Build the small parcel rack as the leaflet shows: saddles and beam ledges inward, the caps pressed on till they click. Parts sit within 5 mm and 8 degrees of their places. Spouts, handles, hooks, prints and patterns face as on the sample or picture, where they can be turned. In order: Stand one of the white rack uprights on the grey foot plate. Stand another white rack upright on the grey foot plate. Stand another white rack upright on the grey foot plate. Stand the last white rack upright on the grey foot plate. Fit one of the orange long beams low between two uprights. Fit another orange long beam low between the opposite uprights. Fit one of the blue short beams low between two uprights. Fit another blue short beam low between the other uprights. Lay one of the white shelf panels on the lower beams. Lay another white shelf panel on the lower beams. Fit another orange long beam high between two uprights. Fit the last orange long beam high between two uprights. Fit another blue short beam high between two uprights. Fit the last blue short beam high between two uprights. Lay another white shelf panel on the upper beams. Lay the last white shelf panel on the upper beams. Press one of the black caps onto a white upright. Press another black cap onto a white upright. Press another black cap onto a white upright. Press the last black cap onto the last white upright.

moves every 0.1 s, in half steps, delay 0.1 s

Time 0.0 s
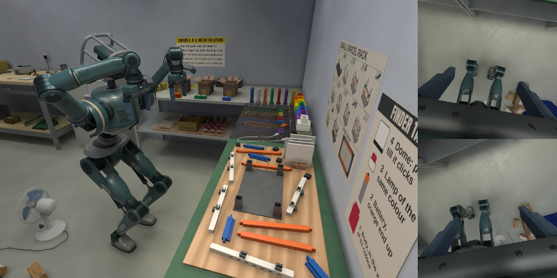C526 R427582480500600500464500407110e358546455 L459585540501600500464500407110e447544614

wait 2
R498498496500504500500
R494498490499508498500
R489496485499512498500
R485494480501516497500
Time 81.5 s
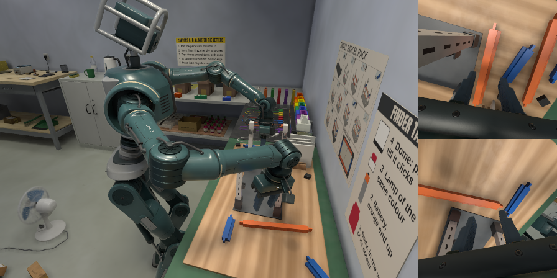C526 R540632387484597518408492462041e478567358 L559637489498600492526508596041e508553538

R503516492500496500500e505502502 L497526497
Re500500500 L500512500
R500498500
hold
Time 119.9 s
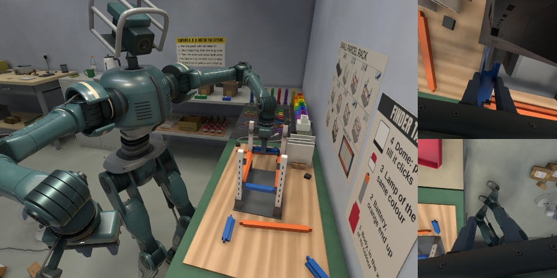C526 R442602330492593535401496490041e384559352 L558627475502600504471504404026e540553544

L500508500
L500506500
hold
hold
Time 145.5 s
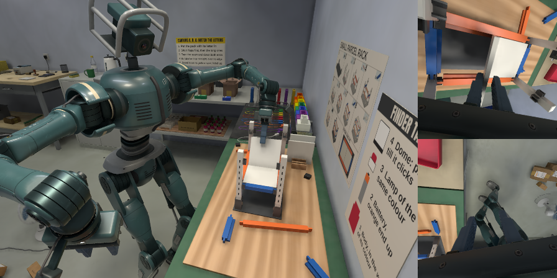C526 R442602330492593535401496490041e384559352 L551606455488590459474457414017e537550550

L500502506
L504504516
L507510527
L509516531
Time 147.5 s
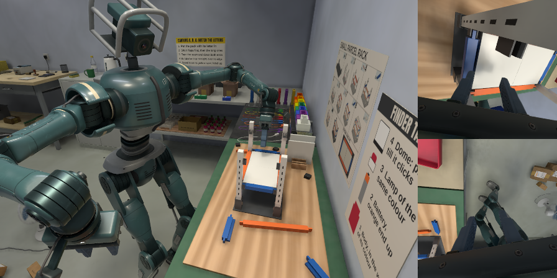C526 R442602330492593535401496490041e384559352 L556618470488590459474457414046e532556561

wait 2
L500500500
hold
L501502508502500499495
L505510522506498500500e495496509
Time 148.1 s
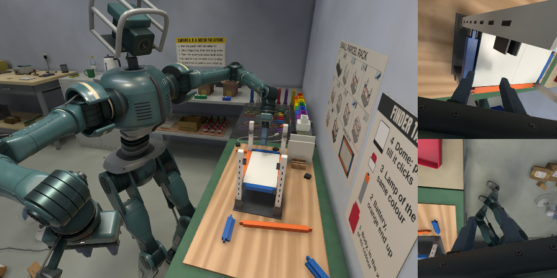C526 R442602330492593535401496490041e384559352 L556617471488591459474458413046e532556562

L509520548512496497500e489496515
L514532576520494496500
L513540594524492494500
L510546602526492494500
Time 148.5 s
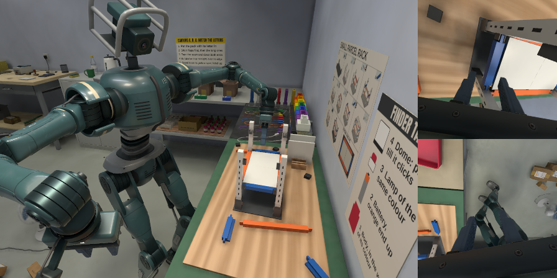C526 R442602330492593535401496490041e384559352 L558622484491595469476468408041e529556565

L507548605527492493500
L508548607527492493500
L511548604524492494500
L513544594522492495500
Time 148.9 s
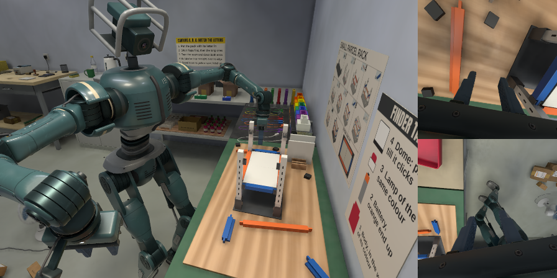C526 R442602330492593535401496490041e384559352 L561634509498599490481489402041e521559576

L511540573518494497500
L506534545510496498500
L503526523506498498500
L501516508
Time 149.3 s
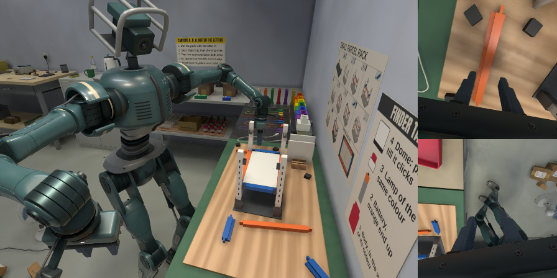C526 R442602330492593535401496490041e384559352 L563641521501600499485499401041e519560578

L500508500
hold
hold
hold
L502504499
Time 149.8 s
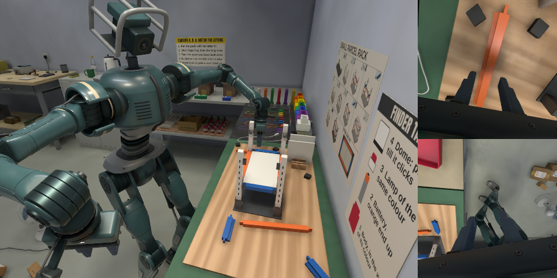C526 R442602330492593535401496490041e384559352 L563642521501600499485499401041e519560578

L502512499
L500526500
L500536500
L502540499500502500500
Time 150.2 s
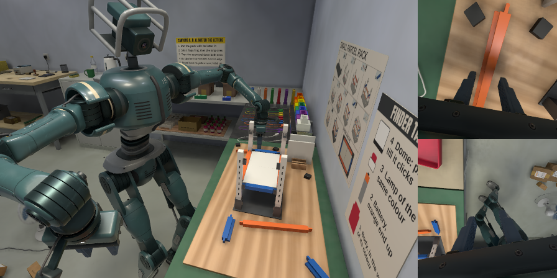C526 R442602330492593535401496490041e384559352 L563647521501600499485499401041e521561576

L502538499
L500532500500500500500
L500524500
L500514500
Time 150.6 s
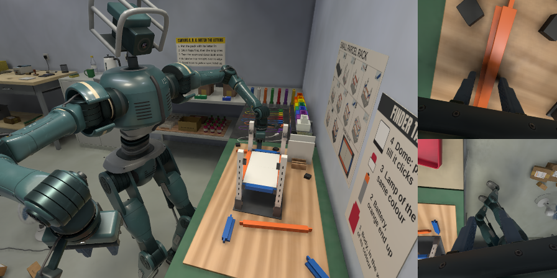C526 R442602330492593535401496490041e384559352 L563654521501600499484499401041e523562574

L500508500e506494498
hold
hold
hold
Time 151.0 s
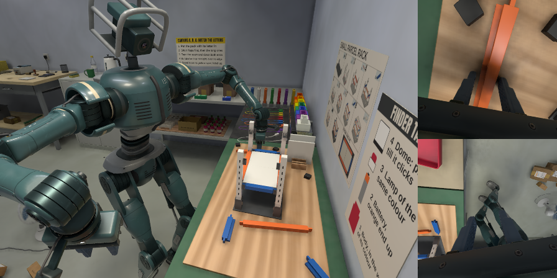C526 R442602330492593535401496490041e384559352 L563656521501600499484499401041e524561573

L500500500500500500460
hold
hold
hold
hold
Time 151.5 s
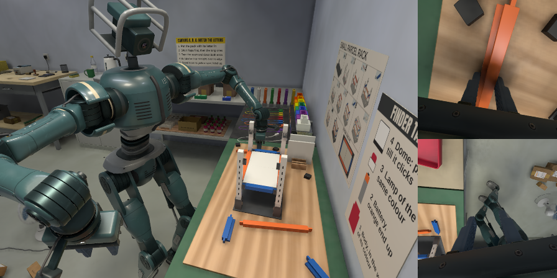C526 R442602330492593535401496490041e384559352 L563656521501600499484499401026e524561573

hold
L500498500
hold
L500490500
L500482500
L500476500
L499472498
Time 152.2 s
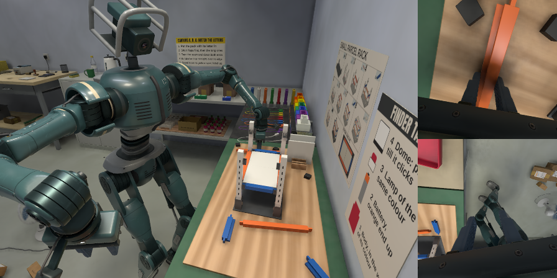C526 R442602330492593535401496490041e384559352 L563654521501600499484499401026e523561574

L500474500
L500482500
L500490500
hold
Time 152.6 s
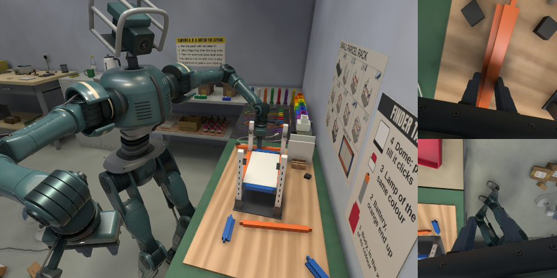C526 R442602330492593535401496490041e384559352 L563649521501600499484499401026e521561575

L500498500
hold
hold
R495498513 L498484494500494500500
R489494531 L496466486500488500500
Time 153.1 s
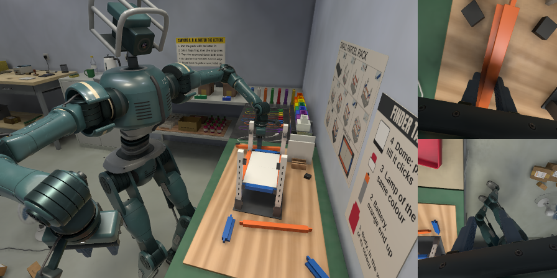C526 R442602331492593535401495490041e383559352 L563647520501600499486499401026e521561576

R480490552 L494440476500480500500
R477488566 L491418469501472502500
R481490558 L490402465501466502500
R488494538 L489398463500464500500
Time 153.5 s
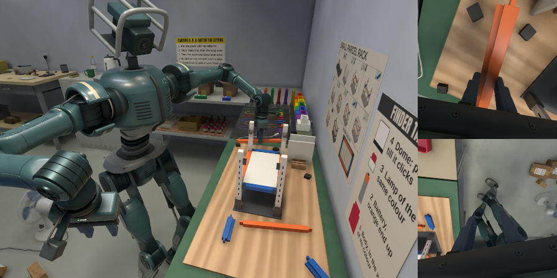C526 R438599344492594534401496490041e375559354 L561630514500600499506499400026e520559576

R494498518 L490398461500464500500
L490400461500464500500
R500500500 L490400461500464500500
L490400461501464502500e523468471
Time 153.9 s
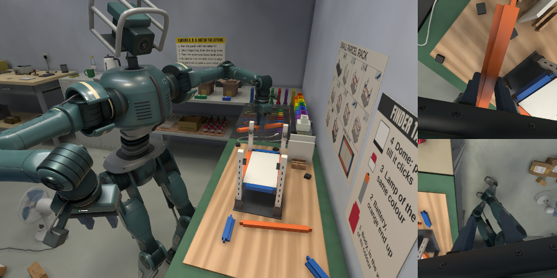C526 R437599346492593535401496490041e373559355 L559608506501600499533499406026e523556573

L489402457501462502500e524460468
L489412453500464500500e526466463
L491434437500464500500e531464450
L490460420500462500500
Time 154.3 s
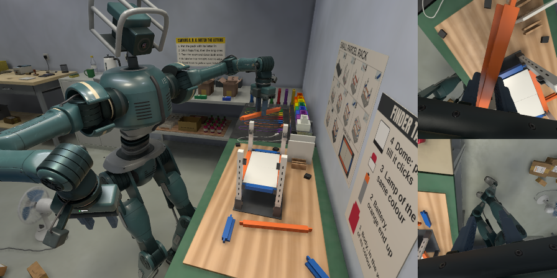C526 R437599346492593535401496490041e373559355 L556589495500600499558499419026e529547565

L491480404500462500500
L490494394500462500500
L494506392499464498500
L500514392499466498500
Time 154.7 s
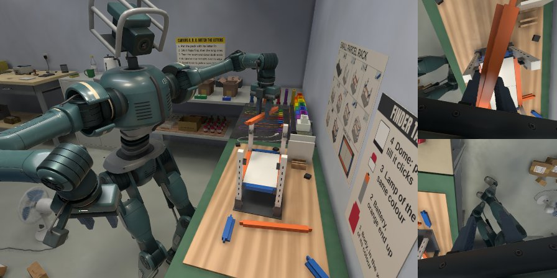C526 R437599346492593535401496490041e373559355 L554587473500600500579500438026e537541546

L509522392497466499500
L515528396497466499500
L517532406499470498500e511498407
L517530417499474498500e505500413
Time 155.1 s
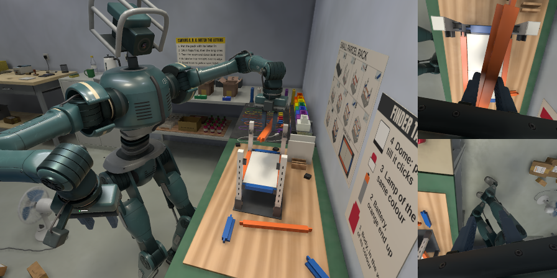C526 R437599346492593535401496490041e373559355 L556593450501600500591499459026e541539524

L518526445497484499500
L516522472498492501500
L512514488
L507508497
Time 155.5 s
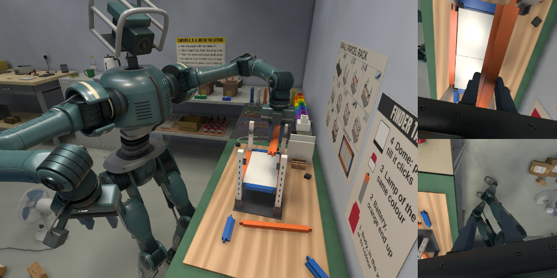C526 R437599346492593535401496490041e373559355 L559597441500600499594499467026e541541516

L504504498499500498500
hold
hold
hold
L502500499
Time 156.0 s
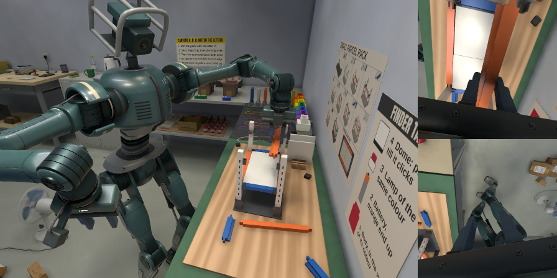C526 R437599346492593535401496490041e373559355 L560598441501600499594499467026e541541515

L506502498
L509504496
L512504497502502499500
L513502499
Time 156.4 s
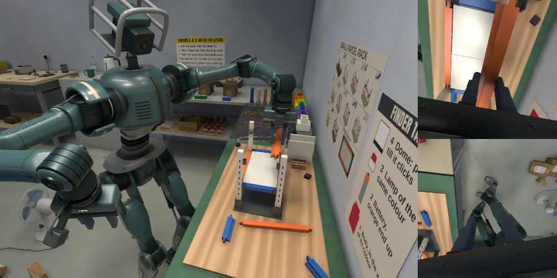C526 R437599346492593535401496490041e373559355 L561599440501600499594499467026e541542514

L513500499
L513498499
L513500499500498500500
L512500497500496500500
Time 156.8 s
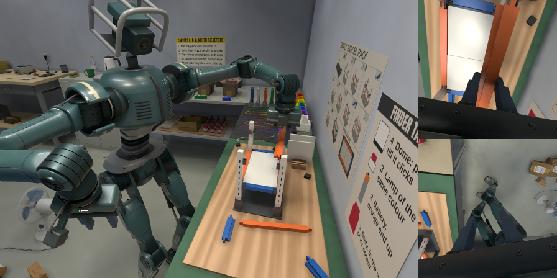C526 R437599346492593535401496490041e373559355 L564599440501600500594499467026e541542513

L511502495499494498500
L507504497499494498500
L504508498500496500500
L502510499
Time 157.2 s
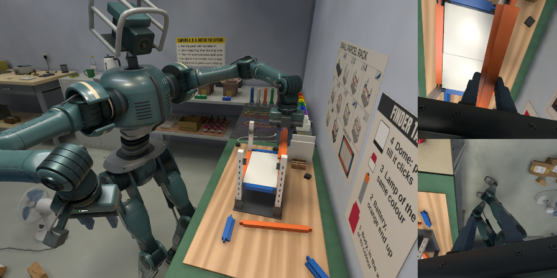C526 R437599346492593535401496490041e373559355 L566600440502600499595498470026e541543512

L500512500
L500512500
L500512500
L500510500
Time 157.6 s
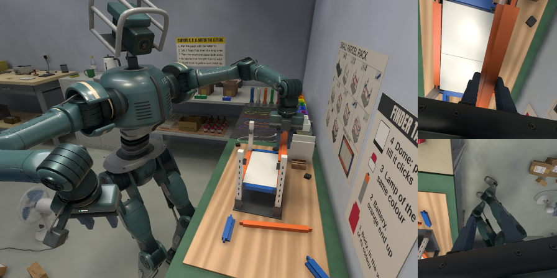C526 R437599346492593535401496490041e373559355 L566603439502600499596498471026e542544511

L500508500
hold
hold
hold
L500500500500500500515
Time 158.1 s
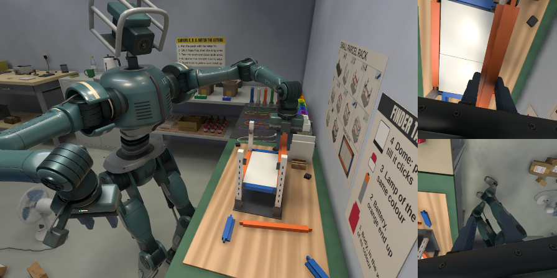C526 R437599346492593535401496490041e373559355 L566604439502600499596498471026e542545511

hold
hold
hold
hold
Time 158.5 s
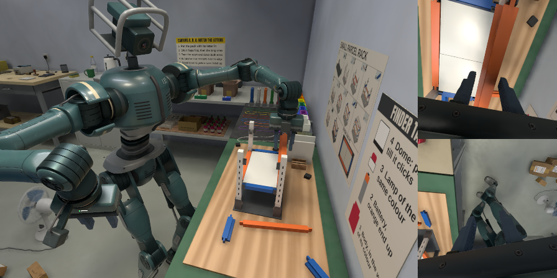C526 R437599346492593535401496490041e373559355 L566604439502600499596498471041e542545511

hold
L500492500
L500484500
L501468502
L500456504500504500500
L500450511500514500500
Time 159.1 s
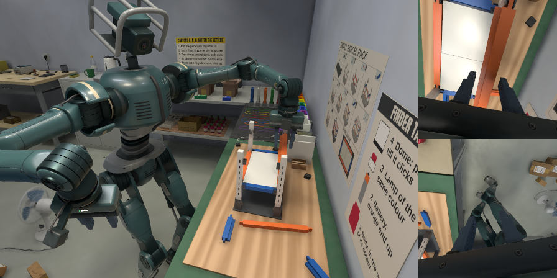C526 R437599346492593535401496490041e373559355 L566601440502600500596498471041e542543512

L501452519500522500480
L504452524500528500500
L504460526501528502500
L502470521501522502500
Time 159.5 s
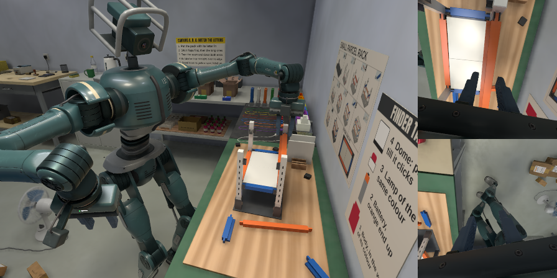C526 R437599346492593535401496490041e373559355 L567590443502600499590498457027e541539515

L501482513500516500500
L500492506
hold
hold
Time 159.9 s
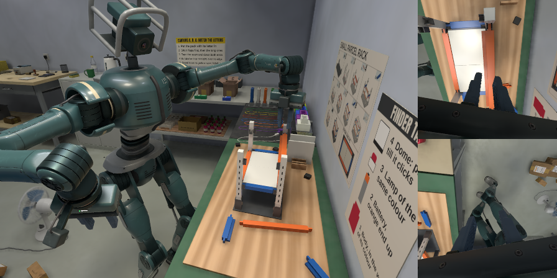C526 R437599346492593535401496490041e373559355 L567585447501600499584498446021e541538518

hold
B500500502
B500499509
B500498518
B500498527
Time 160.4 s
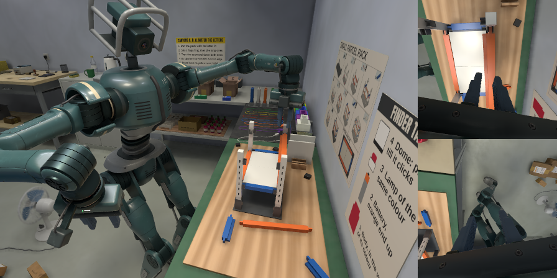C526 R440599346492593535401496488041e377559353 L568585450501600499586498448021e539538521

B499497536
B499496544
B499496551
B500495559
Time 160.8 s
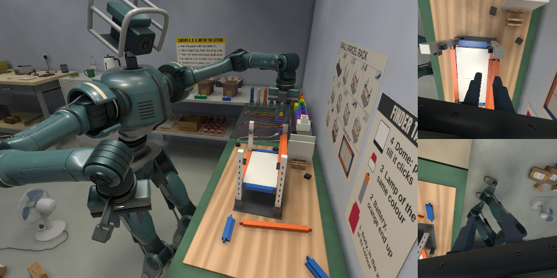C526 R457599348487593533403496475041e392559347 L569585468502600499592498460021e532538534

B500494565
B499494570
B499494574
B499493577
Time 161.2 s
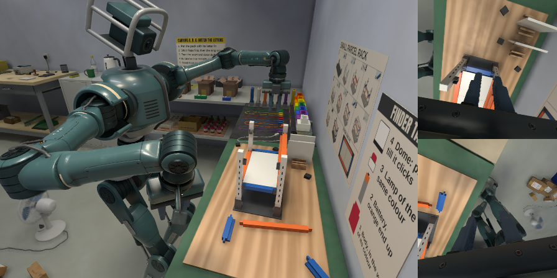C526 R479599355481593530409496458041e412559343 L568585493502600500597498477021e522538549

B499493580
B499493580
B500493580
B500493577
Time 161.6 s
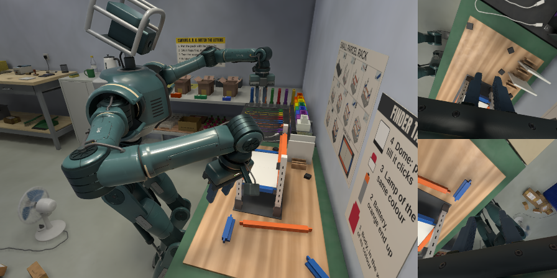C526 R509599373474593524424495435041e452559343 L557585530502600500600498504021e495538573

B499493576
B499494573
B499494569
B500495564
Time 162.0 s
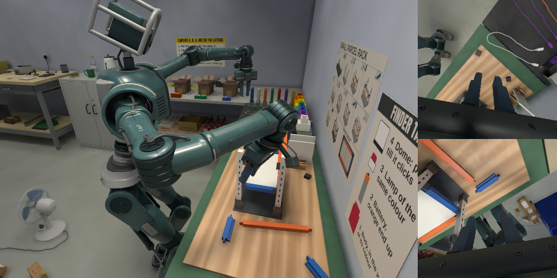C526 R529599393469593518441495419041e481559351 L541585557502600500596498527021e470538584

B500495556
B499496549
B499496541
B500497533
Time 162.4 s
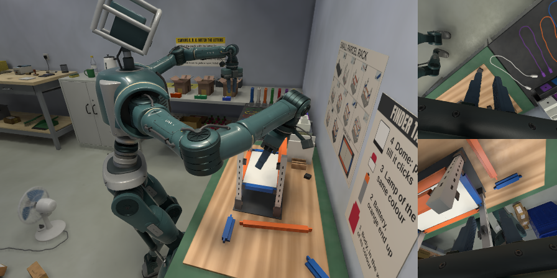C526 R540599407467593513453495412041e495559358 L528585571501600501592498540021e456538589

B500498524
B500499515
hold
hold
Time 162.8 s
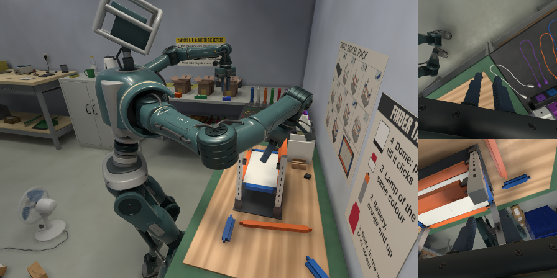C526 R544599415466593511459495409041e505559364 L522585578501600501589498546021e447538590

hold
hold
hold
R497502488
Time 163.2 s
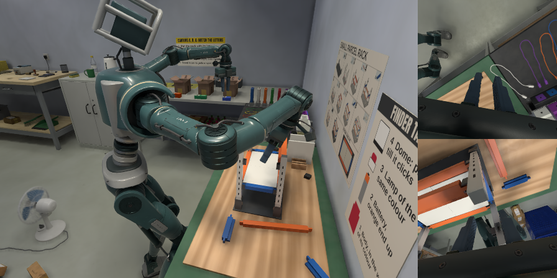C526 R544599414466593511458496409041e504559364 L522585577501600501589498546021e447538590

R494508470
R489514446
R485520426
R490526420501498502500
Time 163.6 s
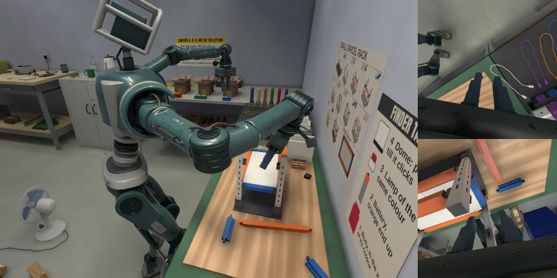C526 R542601406466593511458496409041e500559360 L522585577501600501589498546021e447538590

R503532423501494502500
R527542435502486504500
R547552452504480505500
R557560470504478505500
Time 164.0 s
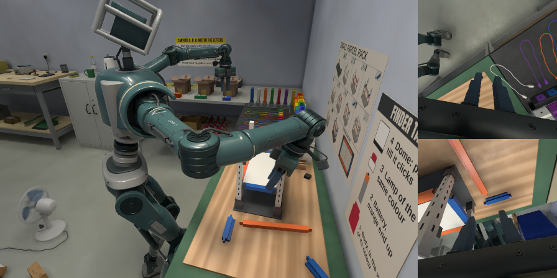C526 R546611389463592510467497406041e497560358 L522585577501600501589498546021e447538590

R558566484504478505500
R547574504503482503500
R537582521503486501500
R528582530503490501500
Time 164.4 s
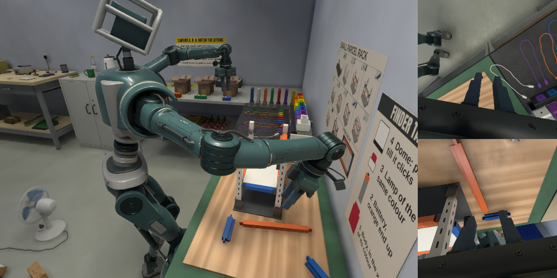C526 R557627388459591507480499402041e508565367 L522585577501600501589498546021e447538590

R519572531501492502500e531520537
R513556521
R509534511
R502522504
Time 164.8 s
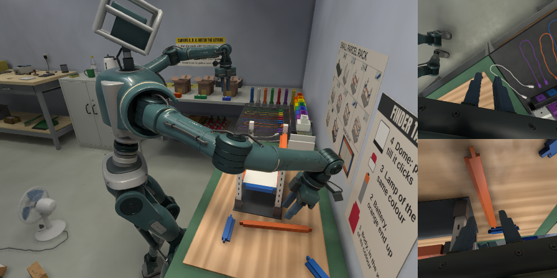C526 R560639392458590506484499401041e513569373 L522585577501600501589498546021e447538590

R501512502
R500504500
hold
hold
R500506500
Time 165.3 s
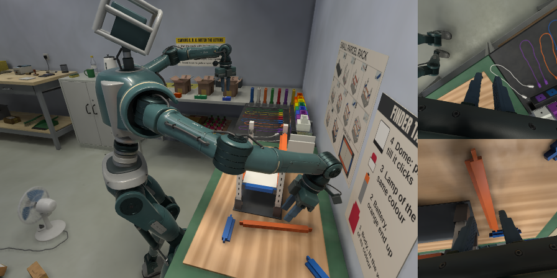C526 R560641393458591506484499401041e513570374 L522585577501600501589498546021e447538590

R500514500502500499500
R500526500
R499536498
R500542500
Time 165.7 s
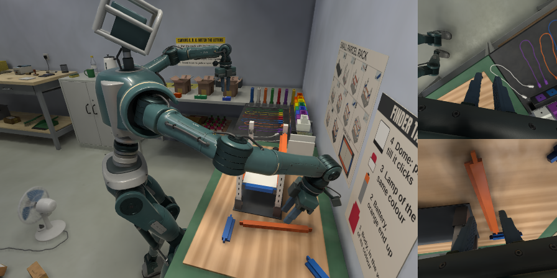C526 R560645392458591507484500401041e514572375 L522585577501600501589498546021e447538590

R500540500
R498534501
R500526500
R500516500
